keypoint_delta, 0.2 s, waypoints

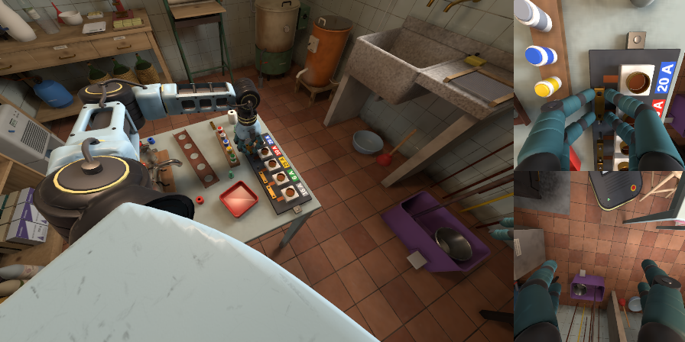R 455 294 20, 0 100 0, -54 0 84, 112, tips 19 -66 131, 19 66 131, -19 66 131, -19 -66 131. L -31 502 430, 0 100 0, 92 0 40, 10, tips 19 13 131, 19 -13 131, -19 -13 130, -19 14 131. Base. Head 35 57. Camera 548, 0 84 54, 100 0 0

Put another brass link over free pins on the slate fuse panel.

R500500500 L499511500491500496511500504t500497498i500504499m500504499r500496499
